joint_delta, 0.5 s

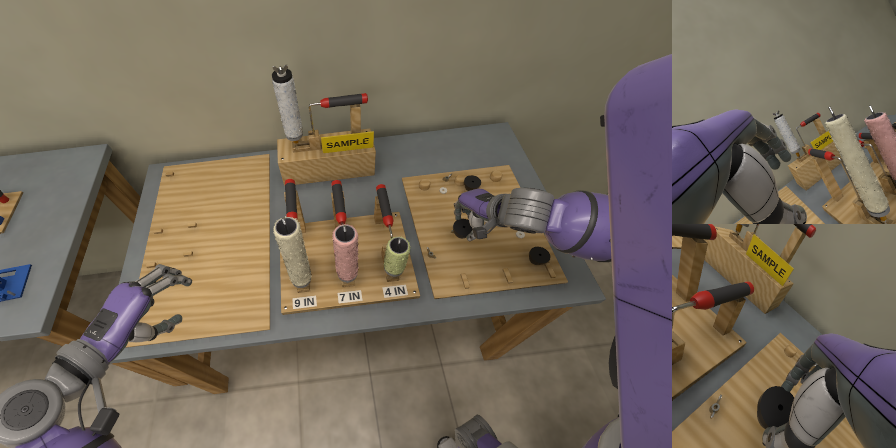R joints 42 57 -32 123 26 -80 60, 465 -270 142, 0 0 -100, 97 -25 0, 28, tips 15 16 124, 15 74 125, 7 44 66, -10 41 58. L joints 54 55 -5 78 115 -71 -53, 550 334 312, 27 -53 -81, -58 58 -57, 51, tips 15 -14 124, 24 -80 125, 6 -79 125, -10 -40 66. Torso joints 448. Base. Camera 212 189 861, 49 -24 -84, -51 -86 -6

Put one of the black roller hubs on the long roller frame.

R738378446484608356382485t501512498i501488498m500501497r500501498 L500501500501500500501500t500500500r500500500 B500500500
